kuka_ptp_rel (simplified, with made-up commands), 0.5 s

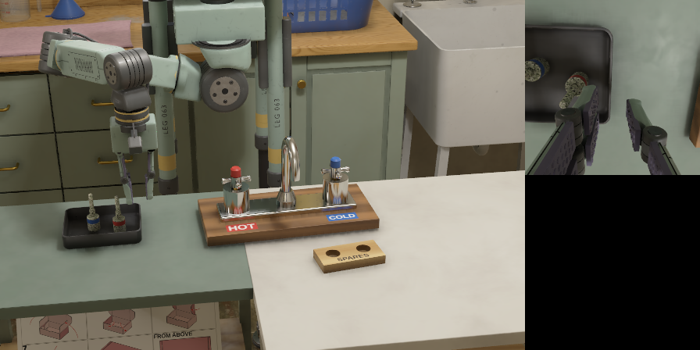R joints 89 104 -73 116 -69 99 28, 588 -194 93, 0 0 -100, -5 100 0, 26. Torso joints 594. Camera 2087 -123 838, -89 10 -44, 12 99 -2

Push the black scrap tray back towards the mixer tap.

PTP_REL {A1 0.01, A2 5.27, A3 7.27, A4 -5.33, A5 7.10, A6 5.83, A7 -1.04}
